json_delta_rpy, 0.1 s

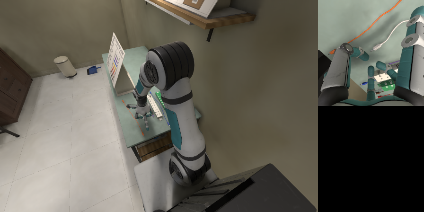R 495 48 51, 0 0 -100, 16 -99 0, 25, tips 0 -21 132, 111 -36 131, 12 17 133, -12 17 132, -113 -37 129. Base. Head -25 51. Camera 11 155 780, 57 -27 -78, -42 -91 0

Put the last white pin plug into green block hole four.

{}
